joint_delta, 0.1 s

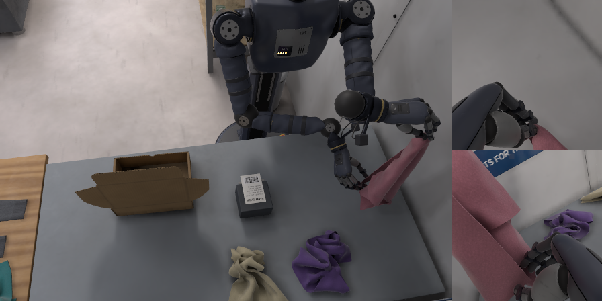R joints 31 -7 -64 83 -30 -61 133, 560 201 145, 49 74 -47, 83 -55 0, 26, tips 15 26 124, 21 67 125, 4 68 126, -13 68 122, -28 70 109. L joints 64 -4 -34 88 -71 -115 36, 593 216 497, 27 72 -64, -23 -60 -77, 0, tips 16 -40 125, 23 -52 126, 4 -49 125, -12 -47 122, -27 -49 109. Torso joints 798. Base. Camera 956 -385 1196, -48 10 -87, 15 99 3

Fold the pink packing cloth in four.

R525488473472506490527501t500500500i500500500m500500500r500500500l500500500 Lt504464481i496522490m501508496r500499500l500500500 B500500500
